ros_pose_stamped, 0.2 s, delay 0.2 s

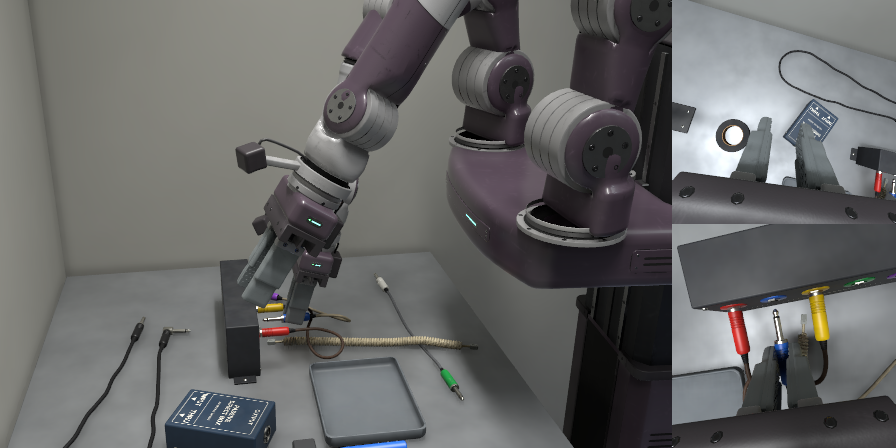R 393 -63 71, 28 3 -96, 9 -100 -1, 13. L 444 251 274, 53 8 -85, 17 -99 1, 28. Base. Camera 419 1028 653, -8 -93 -37, -100 8 0
right_pose: {position: {x: 0.3929, y: -0.0635, z: 0.0713}, orientation: {x: -0.989, y: -0.043, z: -0.142, w: 0.010}}
right_gripper: {position: 0.0125}
left_pose: {position: {x: 0.4437, y: 0.2508, z: 0.2743}, orientation: {x: -0.957, y: -0.084, z: -0.278, w: 0.018}}
left_gripper: {position: 0.0275}
base: {forward: 0.0000, left: 0.0000, turn_left: 0.000}

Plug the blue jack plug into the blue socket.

right_pose: {position: {x: 0.4157, y: -0.0620, z: 0.0711}, orientation: {x: -0.989, y: -0.047, z: -0.141, w: 0.010}}
right_gripper: {position: 0.0000}
left_pose: {position: {x: 0.4444, y: 0.2508, z: 0.2740}, orientation: {x: -0.957, y: -0.084, z: -0.278, w: 0.019}}
base: {forward: -0.0001, left: 0.0000, turn_left: 0.000}
